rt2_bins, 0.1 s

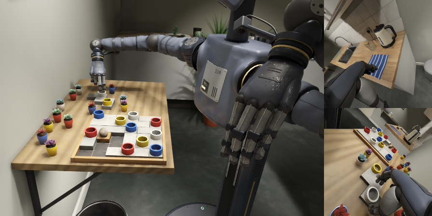R 418 -555 926, 0 0 -100, 14 99 0, 60, tips 15 9 124, 24 84 125, 7 85 125, -10 40 66, -22 39 59. L 316 412 1190, 0 0 -100, -90 -44 0, 96, tips 15 12 123, 21 -106 124, 4 -106 125, -13 -107 122, -28 -104 102. Camera 591 691 1410, -35 -83 -43, -93 36 6

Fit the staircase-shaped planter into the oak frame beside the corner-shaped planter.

0 128 128 125 128 128 128 114 128 134 128 128 124 128 128 125 129 128 128 128 128 128 128 128 128 128 128 128 128 0 128 128 128 128 128 128 128 128 128 128 128 128 128 128 128
